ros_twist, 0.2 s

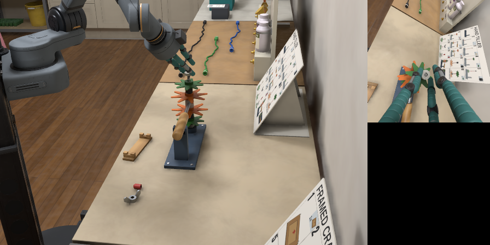R 539 -162 251, 60 33 -73, 64 35 69, 32. Base. Camera 43 -1511 792, 29 84 -46, 94 -35 -4

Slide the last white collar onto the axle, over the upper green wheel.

twist: {linear: {x: 0.000, y: 0.000, z: -0.036}, angular: {x: 0.00, y: 0.00, z: 0.00}}
gripper: {position: 0.030}
cmd_vel: {linear: {x: 0.000, y: 0.000}, angular: {z: 0.00}}
